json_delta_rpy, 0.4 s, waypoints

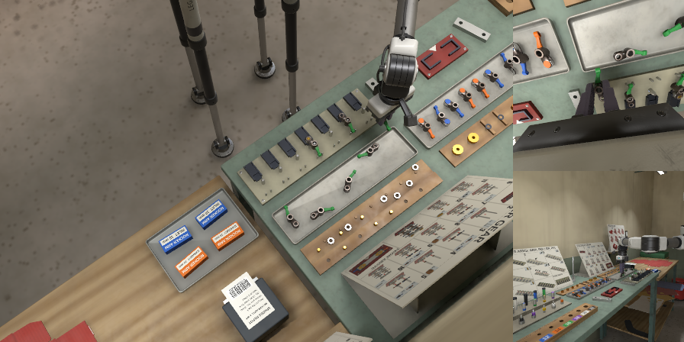R 649 176 923, 0 0 -100, 23 -97 0, 16. Base. Camera 1161 -326 2236, -36 10 -93, 40 92 -5

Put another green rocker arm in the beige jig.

{"arm": {"position": {"x": -57.9, "y": -18.4, "z": -3.8}, "rotation": {"roll": -0.3, "pitch": 0.3, "yaw": -0.3}, "grip": 0.09}, "base": {"forward": -0.7, "left": 0.1, "turn_left": 0.0}}
